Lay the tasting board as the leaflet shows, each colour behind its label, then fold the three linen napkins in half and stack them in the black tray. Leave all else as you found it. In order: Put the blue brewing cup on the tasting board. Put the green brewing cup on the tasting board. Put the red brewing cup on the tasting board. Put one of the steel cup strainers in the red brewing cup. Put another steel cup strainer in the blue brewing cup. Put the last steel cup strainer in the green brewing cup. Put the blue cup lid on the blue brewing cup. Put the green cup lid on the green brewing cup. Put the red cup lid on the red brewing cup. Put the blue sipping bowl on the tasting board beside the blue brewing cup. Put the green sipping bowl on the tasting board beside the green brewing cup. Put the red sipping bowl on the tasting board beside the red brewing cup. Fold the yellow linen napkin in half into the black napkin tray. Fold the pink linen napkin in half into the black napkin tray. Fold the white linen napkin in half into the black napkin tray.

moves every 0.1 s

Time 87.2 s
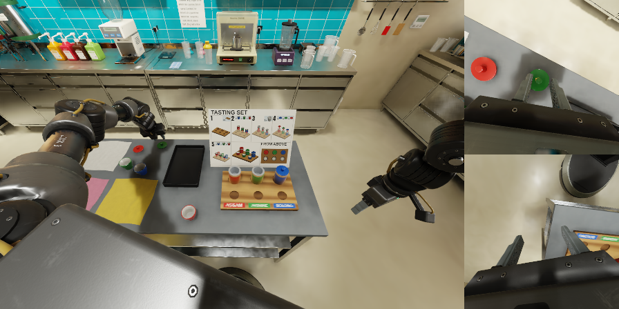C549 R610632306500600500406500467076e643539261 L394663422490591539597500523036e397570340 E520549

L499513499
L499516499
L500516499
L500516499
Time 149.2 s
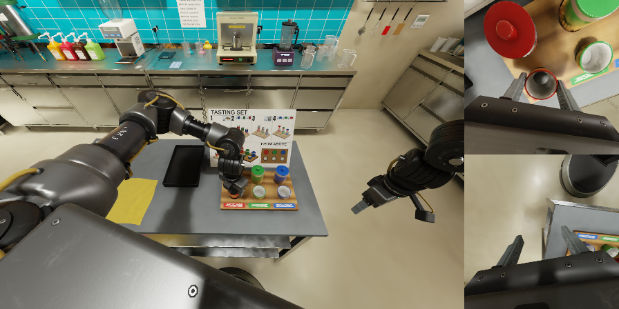C549 R610632306500600500406500467076e643539261 L503663339508599509579500439059e445570350 E520549

L499506500
L499506500
L500505500
L500504500
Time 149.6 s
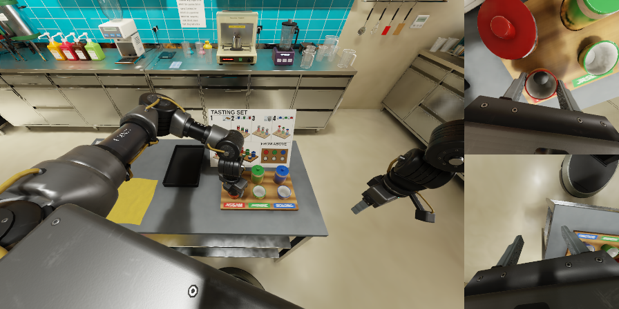C549 R610632306500600500406500467076e643539261 L503666339508599509579500439059e445572350 E520549

L500504499
L500503500
L500502500
hold
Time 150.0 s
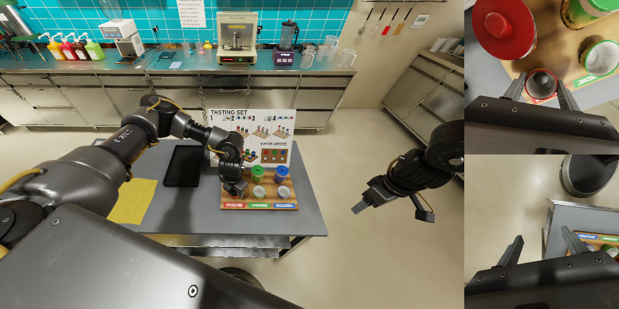C549 R610632306500600500406500467076e643539261 L503667339508599509579500438059e445573350 E520549

hold
hold
L500500500500500500519
hold
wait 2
